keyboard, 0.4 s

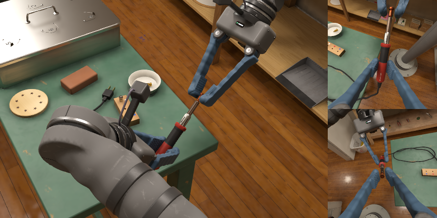R 92 544 546, -52 67 -52, -63 11 77, 15. L 25 625 477, 51 71 49, 69 0 -72, 19. Camera 1627, 3 73 68, 100 -4 0

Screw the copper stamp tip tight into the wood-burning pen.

R> i16 q21 j16 L> x18
